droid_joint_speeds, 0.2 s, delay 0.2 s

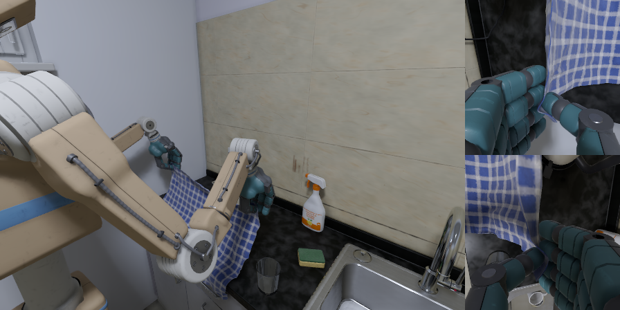R joints 20 19 102 22 -99 18, 571 -290 1050, 34 6 -94, 93 -13 33, 0, tips 0 -11 179, 43 6 183, 14 6 183, -14 6 183, -43 6 183. L joints 32 18 84 20 -90 0, 664 284 1059, 39 -6 -92, -91 13 -40, 0, tips 0 11 180, 43 -6 184, 14 -6 184, -14 -6 184, -43 -6 184. Torso joints 724. Camera -59 -652 1515, 76 55 -34, 58 -81 -3

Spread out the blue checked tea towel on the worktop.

[0.01, -0.06, -0.17, -0.10, 0.15, -0.07, 1.00, 0.000, 0.000, 0.000, 0.000, 0.000, 0.000, 0.000, 0.000, 0.000, 0.000, 0.000, 0.000, 0.000, 0.000, 0.000, 0.04, -0.05, -0.23, -0.06, 0.18, -0.06, 1.00, 0.000, 0.000, 0.000, 0.000, 0.000, 0.000, 0.000, 0.000, 0.000, 0.000, 0.000, 0.000, 0.000, 0.000, 0.000, 0.000]
